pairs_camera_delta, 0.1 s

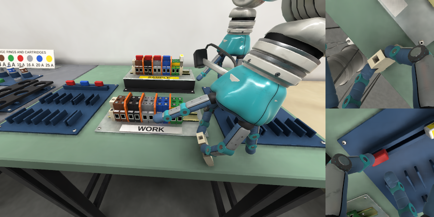R 204 -101 396, 0 81 59, 18 58 -79, 22, tips 0 -18 123, 96 0 108, 0 17 123, -90 0 114. L 75 53 212, -37 74 56, 6 -58 81, 22, tips 0 18 123, 92 0 112, 0 -18 123, -93 0 111. Base. Head 7 36. Camera 208, 0 -81 -59

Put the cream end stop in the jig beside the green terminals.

R: grip=+1 thumb thumb_x=+0 thumb_y=+1 thumb_z=+0 index index_x=+0 index_y=+0 index_z=+0 middle middle_x=+0 middle_y=+0 middle_z=+0 ring ring_x=-4 ring_y=+0 ring_z=-3 | L: position x=+0 y=+1 z=+2 grip=-2 thumb thumb_x=+0 thumb_y=-1 thumb_z=+0 index index_x=+2 index_y=+0 index_z=-1 middle middle_x=+0 middle_y=+1 middle_z=+0 ring ring_x=+1 ring_y=+0 ring_z=+0 | base forward=+0 left=+0 turn_left=+0.0
